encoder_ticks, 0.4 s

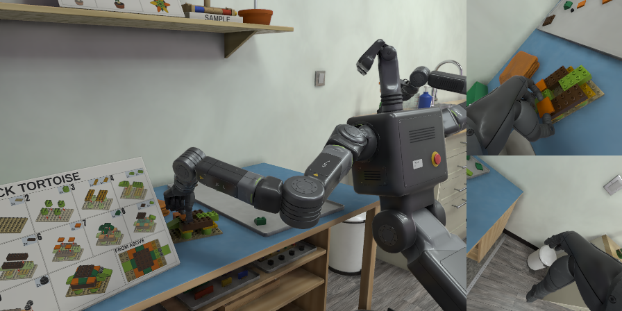R joints 68 123 -26 132 112 -66 24, 319 -387 1003, 0 0 -100, 100 0 0, 96, tips 15 -12 123, 21 106 124, 4 106 125, -13 107 122, -28 104 102. L joints 133 119 -106 93 98 -71 -37, 310 630 801, 0 0 -100, -98 18 0, 16, tips 17 -25 107, 17 -67 107, 6 -45 62, -10 -43 56, -22 -42 51. Torso joints 152. Base. Camera -657 1149 1254, 79 -57 -23, -58 -81 0
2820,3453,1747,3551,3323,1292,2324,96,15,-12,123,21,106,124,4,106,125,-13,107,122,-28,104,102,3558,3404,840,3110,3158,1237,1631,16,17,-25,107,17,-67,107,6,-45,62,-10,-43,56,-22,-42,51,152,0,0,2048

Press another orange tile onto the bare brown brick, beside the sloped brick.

2820,3453,1747,3551,3323,1292,2324,96,15,-12,123,21,106,124,4,106,125,-13,107,122,-28,104,102,3557,3408,826,3110,3158,1250,1625,1,18,-39,101,19,-53,101,6,-45,63,-10,-44,55,-22,-42,51,152,0,0,2048
